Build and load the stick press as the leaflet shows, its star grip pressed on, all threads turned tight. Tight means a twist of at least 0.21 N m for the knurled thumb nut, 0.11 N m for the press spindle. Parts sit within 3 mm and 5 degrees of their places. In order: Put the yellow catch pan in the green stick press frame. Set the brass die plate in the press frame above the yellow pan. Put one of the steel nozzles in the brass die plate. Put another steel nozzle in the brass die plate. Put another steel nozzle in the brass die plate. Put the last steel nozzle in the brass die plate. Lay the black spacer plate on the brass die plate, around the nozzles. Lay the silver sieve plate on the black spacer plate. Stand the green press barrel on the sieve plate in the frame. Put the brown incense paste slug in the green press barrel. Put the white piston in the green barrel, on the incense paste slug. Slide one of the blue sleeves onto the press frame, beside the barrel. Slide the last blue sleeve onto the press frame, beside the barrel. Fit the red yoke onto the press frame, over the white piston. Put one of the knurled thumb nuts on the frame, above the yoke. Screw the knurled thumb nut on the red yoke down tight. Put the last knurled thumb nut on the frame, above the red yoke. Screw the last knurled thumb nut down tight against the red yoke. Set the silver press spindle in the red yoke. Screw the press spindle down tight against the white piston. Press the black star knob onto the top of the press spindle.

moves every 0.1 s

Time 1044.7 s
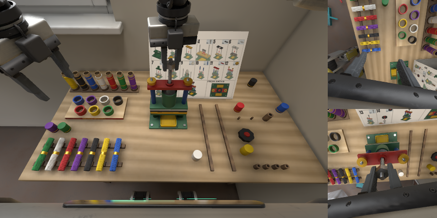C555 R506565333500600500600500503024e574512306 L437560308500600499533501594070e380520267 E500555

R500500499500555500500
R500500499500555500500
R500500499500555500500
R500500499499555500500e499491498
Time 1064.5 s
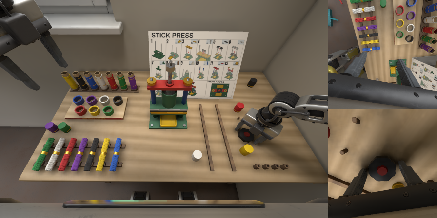C555 R589633309500600500571500429074e626536263 L437552310500600500534500594070e381517269 E500555

hold
R500500500
R500500500500500499465
R500500500
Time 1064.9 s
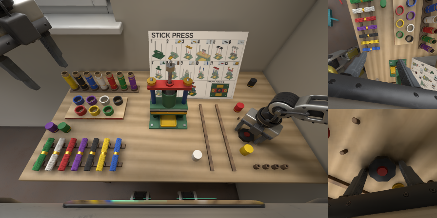C555 R589633309500600500571500429066e626536263 L437552310500600500534500594070e381517269 E500555

hold
hold
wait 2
R500490500
R500479500
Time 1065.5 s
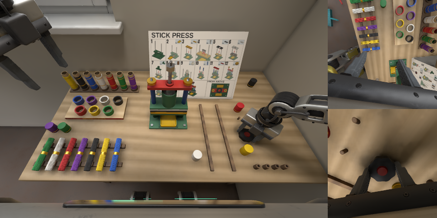C555 R589632309501600500571500429055e626536263 L437552310500600500534500594070e381517269 E500555

R500466501500499501500e505486490
R498457501499497501500
R490454503499492500500
R481455505500486499500
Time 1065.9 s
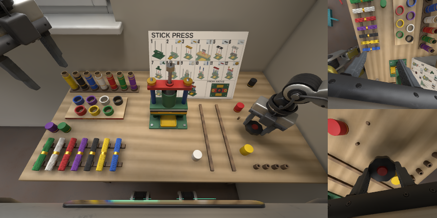C555 R587614310500600500575500434055e628530258 L437552310500600500534500594070e381517269 E500555

R474458507500483500500
R470460509499481500500
R467463510499480500500
R464465510500479500500
